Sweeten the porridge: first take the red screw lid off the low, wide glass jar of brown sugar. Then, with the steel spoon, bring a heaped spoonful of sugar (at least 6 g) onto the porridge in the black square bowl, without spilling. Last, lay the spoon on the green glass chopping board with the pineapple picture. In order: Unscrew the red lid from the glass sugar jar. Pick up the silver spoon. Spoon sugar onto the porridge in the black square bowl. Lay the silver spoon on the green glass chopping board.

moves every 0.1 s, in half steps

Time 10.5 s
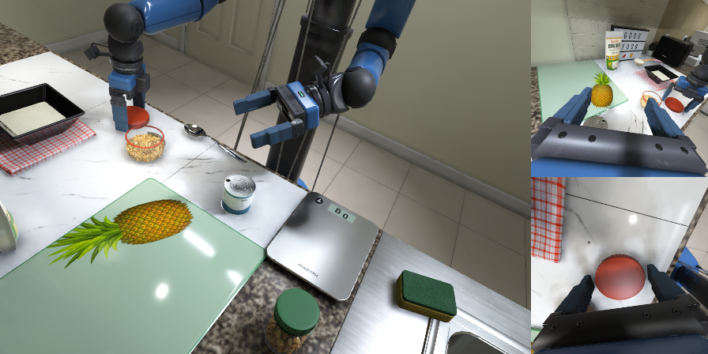C541 R443635438500600500512500599094e481568507 L511592387412531465463500593094e591578482

R504466500 L583464440500482500500
R512448499500502502478 L585468440500482500500
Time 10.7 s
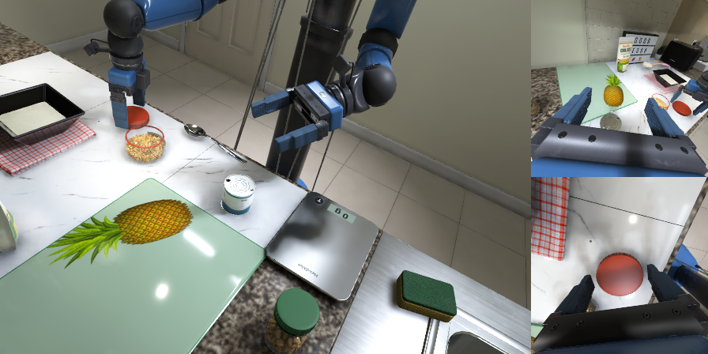C541 R443632438500600500512500599094e481568508 L520588380414531459457500590094e592578481

R525436494504506506500 L585470440498482502500
R541432491505510510460 L585470440498482502500
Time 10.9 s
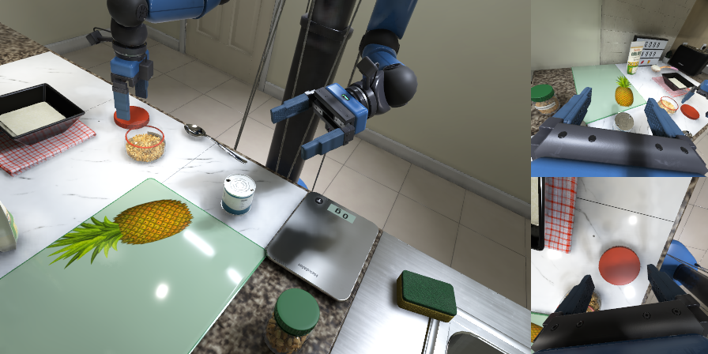C541 R445625437498600501514499599094e483569508 L530584373417531453451500587094e592578479

R561438484507514515460 L581472440500482500500
R576450481509518517460 L574476445500484500500
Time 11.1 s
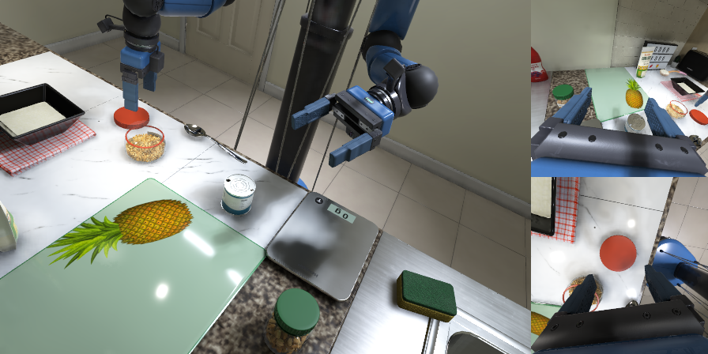C541 R452618436493600504519498598079e486569507 L539581367420531448445500584094e593577476

R586466478509520517461 L557482460500486500500
R592482477509520519500 L536490475500490500500
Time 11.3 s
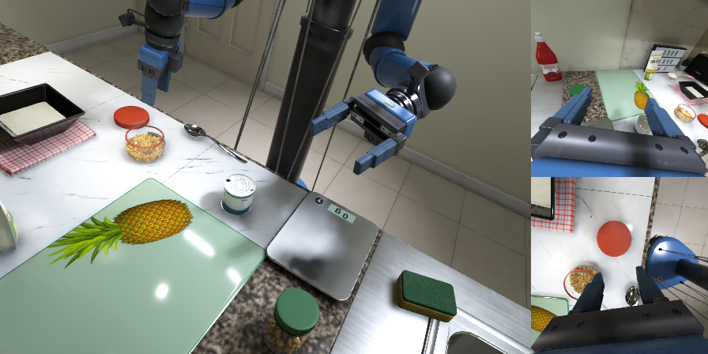C541 R461614433486599508527496596050e490569505 L546579362423531444441500580094e594577474

R594496479509520519500 L515494487
R594508479507520519500
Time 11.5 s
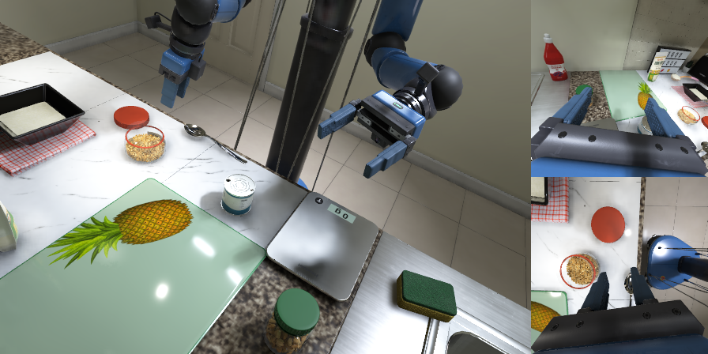C541 R469613431481598511533496594040e495568502 L548579360424530442439500579094e594577473

R590520478505520520500
R588528478505518520500
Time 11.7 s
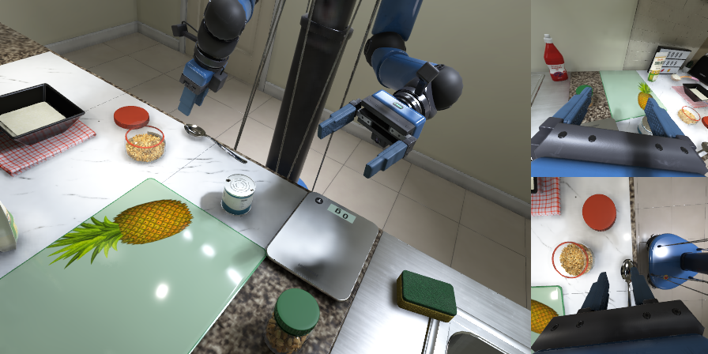C541 R482615428473595516542497591040e500566499 L548579360424530442439500579094e594577473

R582534480505516516500
R569538483503514512500
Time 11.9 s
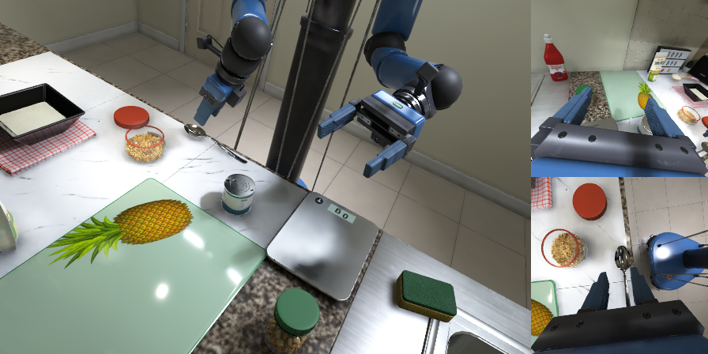C541 R491619426467592520548498588040e505563494 L548579360424530442439500579094e594577473

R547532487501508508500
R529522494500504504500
